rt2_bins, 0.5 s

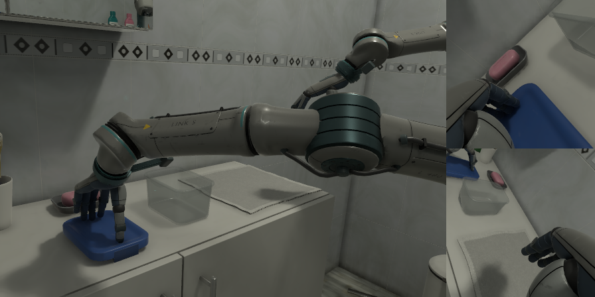R 499 0 1017, 0 0 -100, 90 44 0, 93, tips 15 -10 122, 21 103 119, 4 105 123, -13 105 119, -28 101 98. L 691 483 836, 0 1 -100, -98 20 0, 93, tips 14 10 122, 21 -103 119, 4 -105 123, -13 -106 119, -28 -102 98. Camera 107 865 1167, 60 -76 -24, -77 -63 6

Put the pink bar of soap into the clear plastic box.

0 128 128 128 128 128 128 0 128 128 128 128 128 128 128 128 128 128 128 128 128 128 128 122 128 127 127 128 190 0 129 128 128 128 128 128 128 128 128 128 128 128 128 128 128
